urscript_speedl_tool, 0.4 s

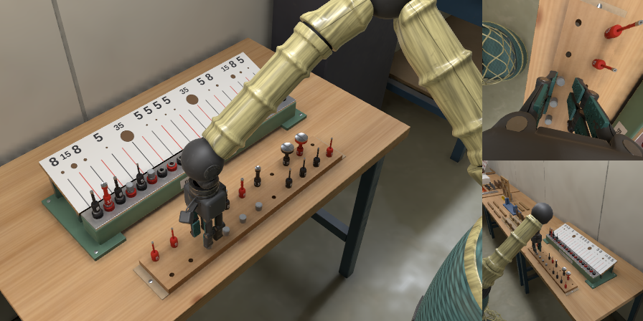R -76 965 744, -1 100 0, -70 -1 72, 30. Base. Camera 1043, 0 70 71, 100 0 0

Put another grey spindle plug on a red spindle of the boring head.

speedl(in_tool([0.000, -0.008, 0.057, 0.00, 0.00, 0.00]), a=5)
rq_move(186)
set_base([0.000, 0.000, 0.000])
